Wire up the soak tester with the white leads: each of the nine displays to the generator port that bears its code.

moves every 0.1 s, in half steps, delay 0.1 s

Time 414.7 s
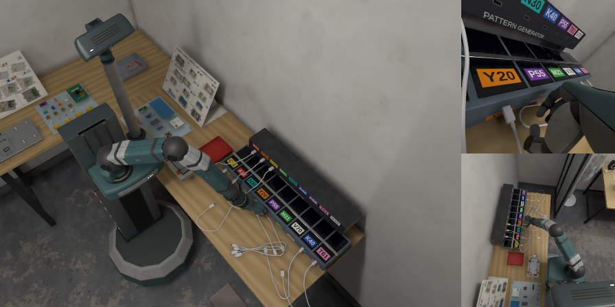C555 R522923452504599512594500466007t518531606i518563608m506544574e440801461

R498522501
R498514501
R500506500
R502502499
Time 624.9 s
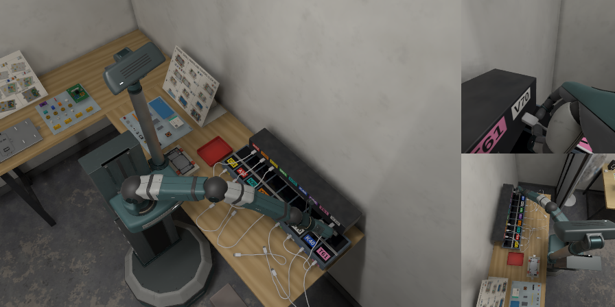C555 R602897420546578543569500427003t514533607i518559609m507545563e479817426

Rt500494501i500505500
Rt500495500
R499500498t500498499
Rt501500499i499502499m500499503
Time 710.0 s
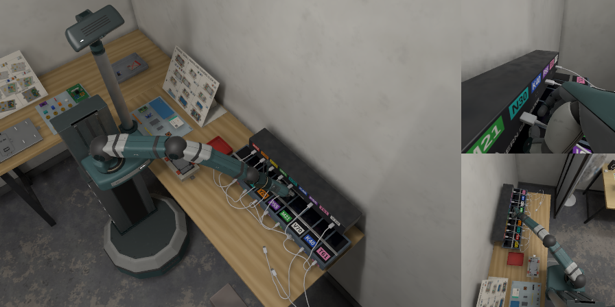C555 R560897470547577543568499426011t517529607i517566608m506543572e435819478

R498496501
R496488498m500500501
R492476494500502500500
R490468490
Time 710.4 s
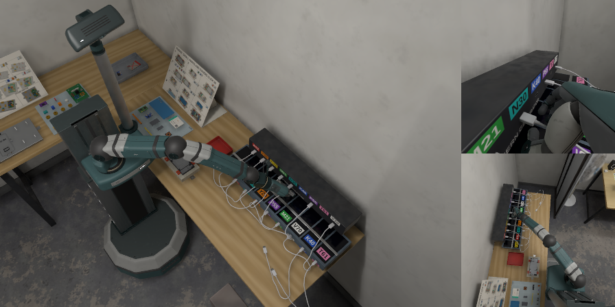C555 R559897470547577543568499426017t517525607i517569608m506544574e435818478

R487472490
R490478490
R493488495
hold
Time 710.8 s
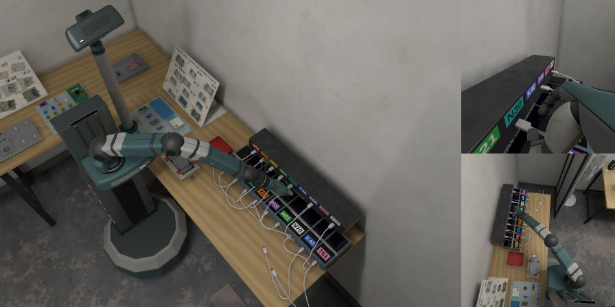C555 R557891468548577542567499426017t517524607i517570608m506544574e434812477

hold
hold
B504500500
B517500500
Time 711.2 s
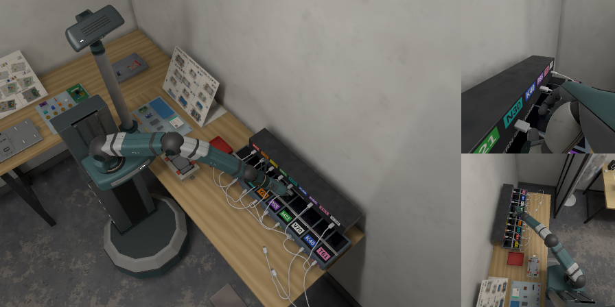C555 R557890468548577542567499426017t517524607i517570608m506544574e434811477

B531500501
B538500500
B534500500
B519500500
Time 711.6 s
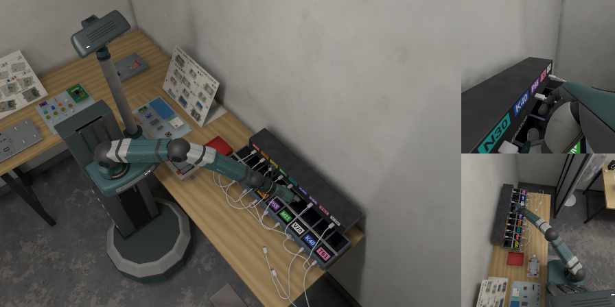C555 R566891458548577542567500426017t517524607i517570608m506544574e442811466

hold
hold
hold
hold
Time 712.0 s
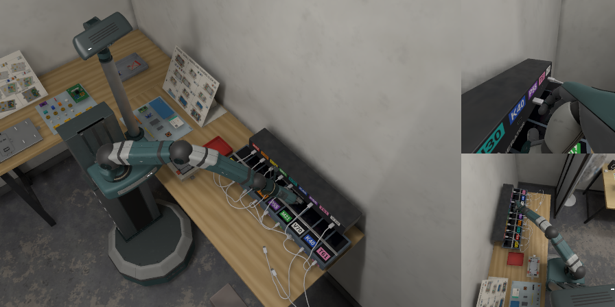C555 R567890458548577542567499426017t517524607i517570608m506544574e443811465

hold
hold
hold
hold
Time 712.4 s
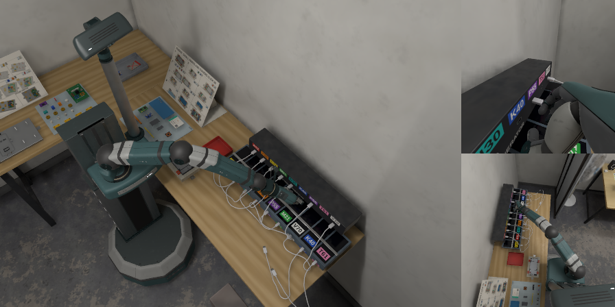C555 R567891457548577542567499426017t517524607i517570608m506544574e443811465

R494500492498500501500
R483500483494498502500
R469500466488496504500
R459502450481492508500
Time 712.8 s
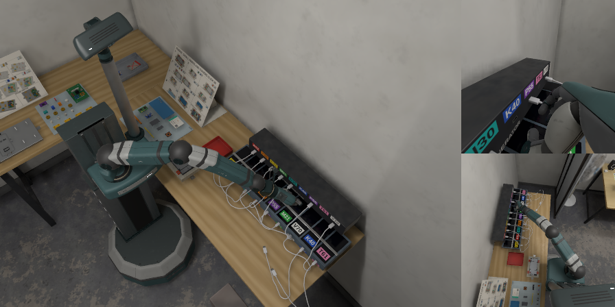C555 R565891455546579540568498426017t517524607i517570608m506544574e443809465

R447510432472486513500
R437522417464480516500
R435534408457474520500
R436544403452468524500
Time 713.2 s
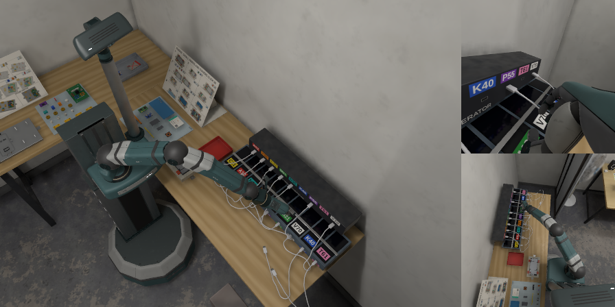C555 R553894440535590527576489436017t517524607i517570608m506544574e440803459

R435550401450464528500
R432556401450460531500
R435560408453458531500
R440562417457458530500
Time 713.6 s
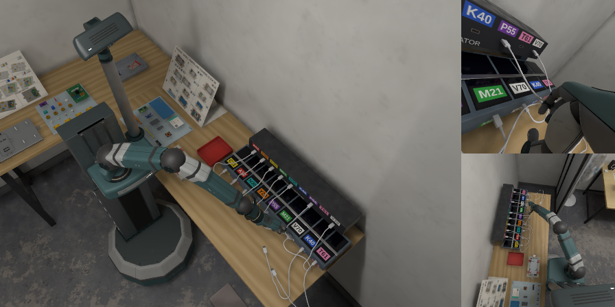C555 R539905419513599499592487463017t517524607i517570608m506544574e437803451

R451560434465464526500
R464552449472470520500
R478540467483480514500
R489526480491488508500
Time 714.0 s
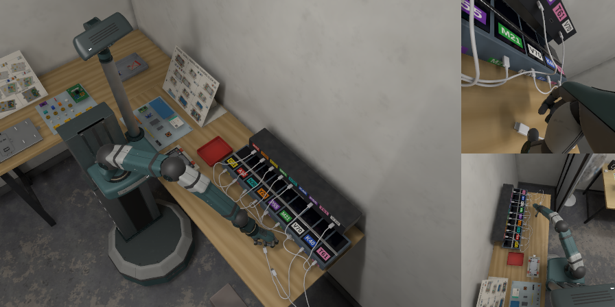C555 R529918405499597476599499489017t517524607i517570608m506544574e437811444

R495512491495494504500
hold
R499500498
hold
hold
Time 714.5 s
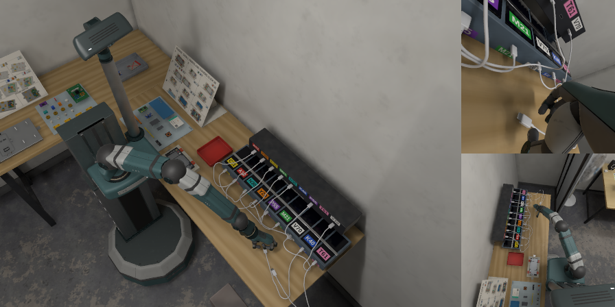C555 R528920404498597474600500492017t517524607i517570608m506544574e437812444

hold
R502506499t500502499i500498499
R505512496t500506498i500495498m500500498
R503522495t500503499i500498499m500500499
R503526495t500505499i500495499m500500498
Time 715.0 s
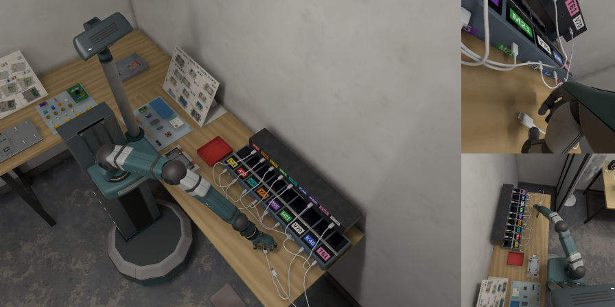C555 R529921403498597474600500492013t517527606i517567606m506544573e438814443

R503528497t500499501i500500501m500500501
R502522499t500502500i500496500m500500499
R500516500t500497501i500503501m500500502
R500508500
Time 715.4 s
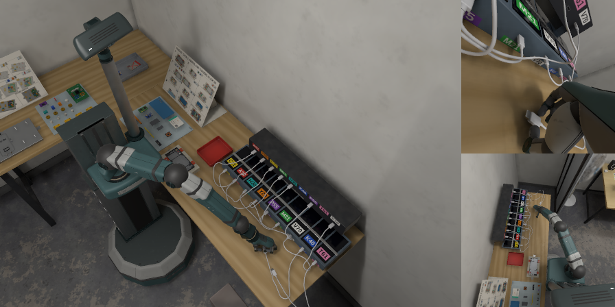C555 R529927403497597474600500492010t517529606i518564607m506544573e439819443

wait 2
Ri499501501
hold
Rt500505500i500496501
hold
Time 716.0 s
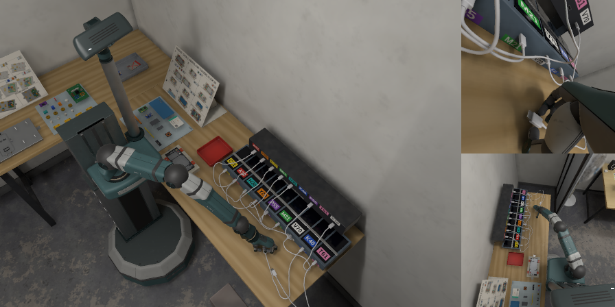C555 R529927403498597474600500492014t517527606i517567608m506544575e439820443

Ri500495500
Ri500495500
Rt500501500i500495500
Rt500501500i500495500
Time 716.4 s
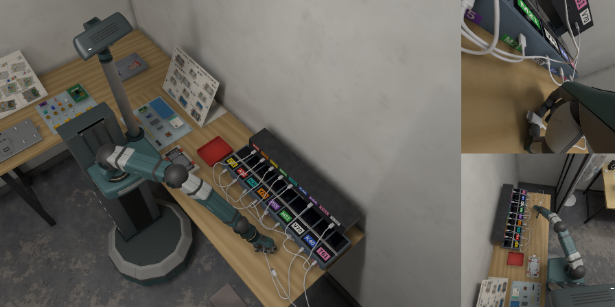C555 R529927403498597474600500492006t517531607i518562608m507544575e439820443

Rt500499499i500499499m500500499
Rt501503497i501496497m500500497
Rt501507496i501494496
Rm500500497
